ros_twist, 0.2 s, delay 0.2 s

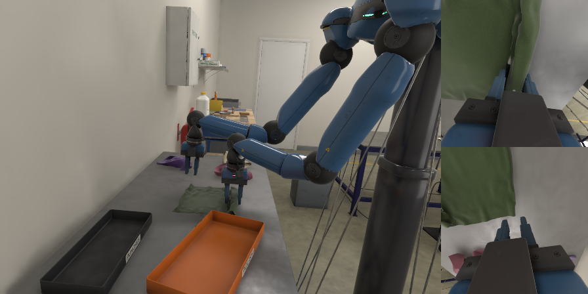R 609 -224 72, 6 0 -100, 100 -3 6, 26. L 426 -92 16, 0 0 -100, -100 2 0, 38. Base. Camera 442 892 469, 4 -97 -24, -100 -6 5

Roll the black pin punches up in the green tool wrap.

right_twist: {linear: {x: -0.001, y: 0.001, z: -0.001}, angular: {x: 0.02, y: 0.02, z: 0.00}}
right_gripper: {position: 0.026}
left_twist: {linear: {x: -0.001, y: -0.002, z: 0.023}, angular: {x: 0.00, y: 0.00, z: 0.00}}
left_gripper: {position: 0.050}
cmd_vel: {linear: {x: 0.000, y: 0.000}, angular: {z: 0.00}}
